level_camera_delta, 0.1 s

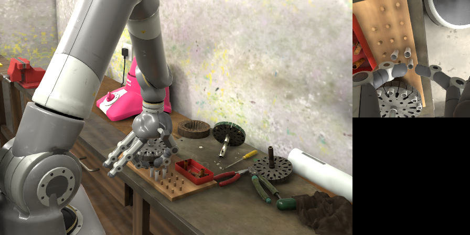R -47 563 1078, 0 100 0, -93 0 -37, 13, tips 0 -20 158, 30 125 157, 0 17 160, -30 125 157. Camera 611, 2 35 94, 100 -5 0

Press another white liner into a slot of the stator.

R500502500500500500492t500503500i500499501m500495500r500499501
